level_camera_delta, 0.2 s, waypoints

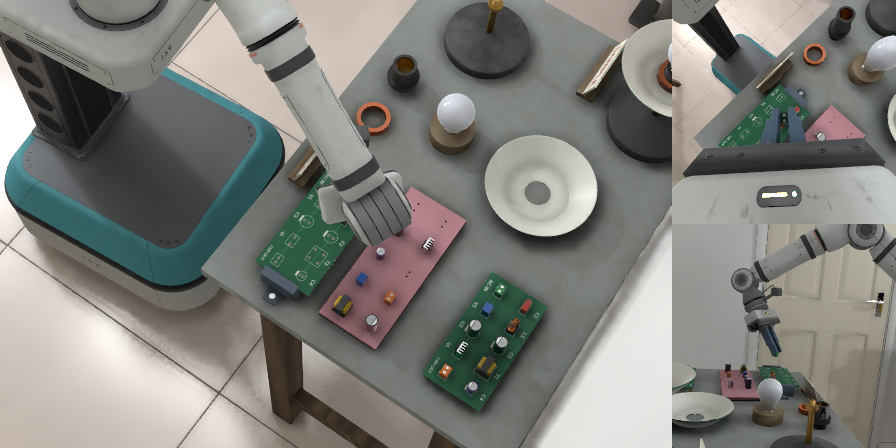R 45 1436 709, -13 82 55, 97 -1 24, 11. Camera 2357, 2 91 41, 100 -2 0

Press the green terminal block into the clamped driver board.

R493500507501519499489
